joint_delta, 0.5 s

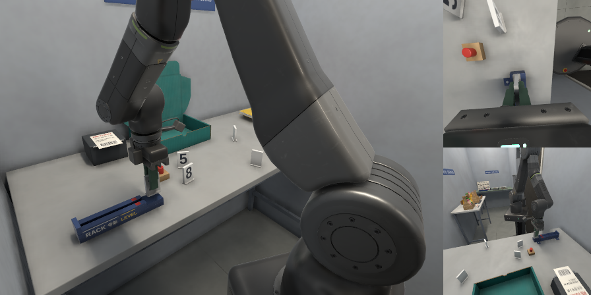R joints -40 44 95 0 41 104, 456 243 66, 0 0 -100, -90 -43 0, 7. Torso joints 489. Camera -111 239 448, 85 -28 -45, -29 -96 4

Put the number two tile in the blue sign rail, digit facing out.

R470513501500485530494
